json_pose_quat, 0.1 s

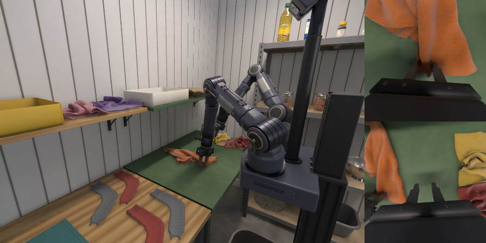R 477 -239 132, 34 1 -94, 0 -100 -1, 33. L 446 -22 17, 16 -7 -98, -38 -93 0, 38. Base. Camera -39 904 585, 56 -79 -27, -82 -58 1
{"right": {"position": [0.477, -0.239, 0.132], "rotation": [0.003, -0.985, -0.002, -0.174], "gripper": 0.033}, "left": {"position": [0.446, -0.022, 0.017], "rotation": [0.017, 0.978, -0.191, 0.086], "gripper": 0.038}, "base": [0.000, 0.000, 0.000]}

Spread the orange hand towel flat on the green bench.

{"left": {"position": [0.446, -0.022, 0.014], "rotation": [0.016, 0.979, -0.187, 0.086], "gripper": 0.032}}
